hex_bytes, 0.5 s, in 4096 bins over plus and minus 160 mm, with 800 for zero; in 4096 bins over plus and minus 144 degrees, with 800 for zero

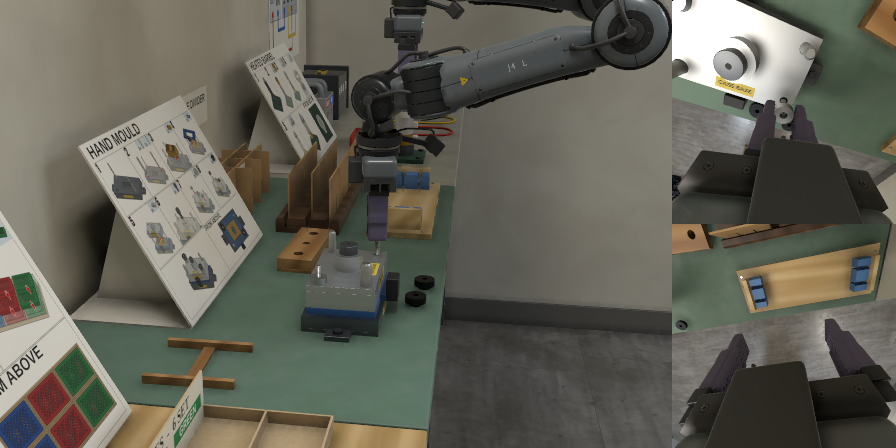R 139 252 1670, 0 100 0, 14 0 99, 94. L 66 427 1280, 0 100 0, -2 0 100, 23. Base. Camera 536, 0 31 95, 100 -1 0

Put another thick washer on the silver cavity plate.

8008008008008008000007FC80289C800800800FFF800800800
